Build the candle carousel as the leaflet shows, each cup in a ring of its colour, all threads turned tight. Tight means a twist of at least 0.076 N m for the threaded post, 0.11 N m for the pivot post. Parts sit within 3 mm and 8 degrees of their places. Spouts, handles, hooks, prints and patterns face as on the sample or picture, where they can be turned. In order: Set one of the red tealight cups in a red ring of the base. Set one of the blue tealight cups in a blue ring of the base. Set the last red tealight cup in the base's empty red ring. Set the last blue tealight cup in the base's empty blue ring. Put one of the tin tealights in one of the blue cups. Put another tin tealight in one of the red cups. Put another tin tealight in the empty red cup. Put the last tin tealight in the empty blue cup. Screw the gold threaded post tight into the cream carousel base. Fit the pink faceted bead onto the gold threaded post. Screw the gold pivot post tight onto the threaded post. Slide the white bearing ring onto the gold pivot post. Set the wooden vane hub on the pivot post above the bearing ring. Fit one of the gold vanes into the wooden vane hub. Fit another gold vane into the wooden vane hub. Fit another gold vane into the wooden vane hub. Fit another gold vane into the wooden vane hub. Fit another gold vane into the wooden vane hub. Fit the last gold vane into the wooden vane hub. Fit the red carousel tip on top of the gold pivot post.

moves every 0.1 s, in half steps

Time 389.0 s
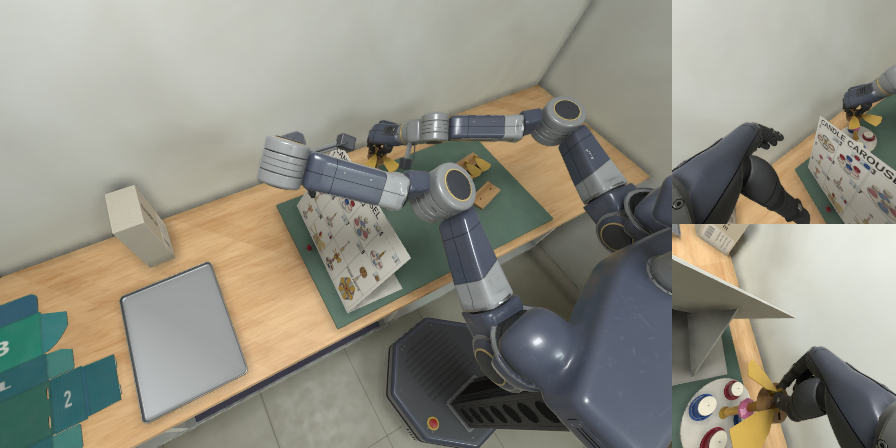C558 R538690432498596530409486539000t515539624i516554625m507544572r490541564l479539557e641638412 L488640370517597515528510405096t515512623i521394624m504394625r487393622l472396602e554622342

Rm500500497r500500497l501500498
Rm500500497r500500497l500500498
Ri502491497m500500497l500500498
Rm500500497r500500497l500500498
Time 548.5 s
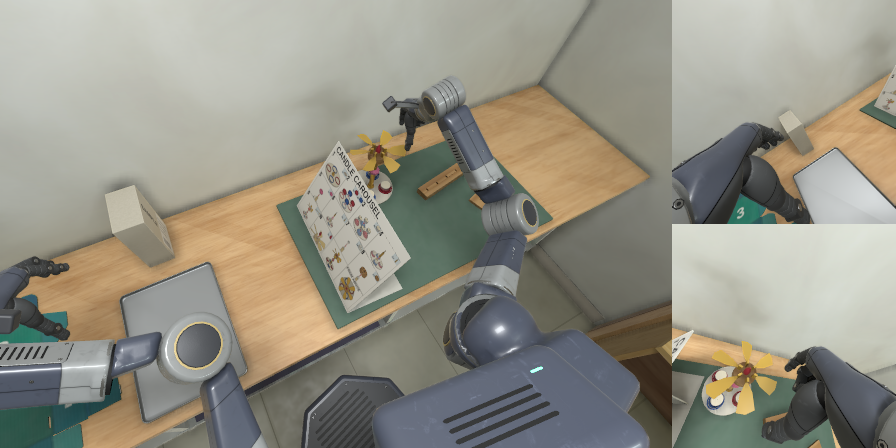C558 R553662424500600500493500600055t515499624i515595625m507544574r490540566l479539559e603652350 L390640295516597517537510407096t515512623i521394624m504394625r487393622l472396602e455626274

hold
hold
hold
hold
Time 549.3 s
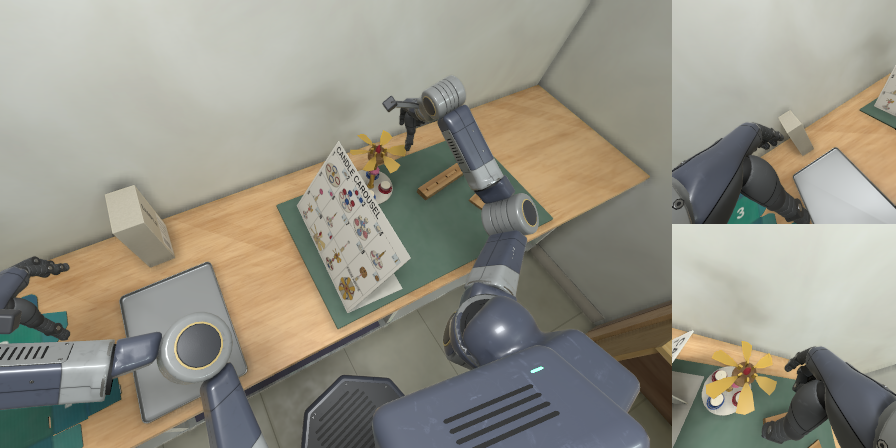C558 R553662424500600500493500600055t515499624i515595625m507544574r490540566l479539559e602652350 L390640295516597517537510407096t515512623i521394624m504394625r487393622l472396602e455626274

done
